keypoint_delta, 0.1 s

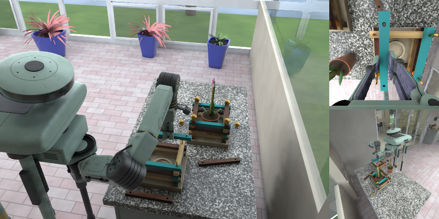R 19 788 908, 1 100 -1, -19 -1 -98, 19. Base. Camera 967, 0 59 81, 100 0 0

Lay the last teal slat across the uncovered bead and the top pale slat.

R496500501495501482502501519 B500500500
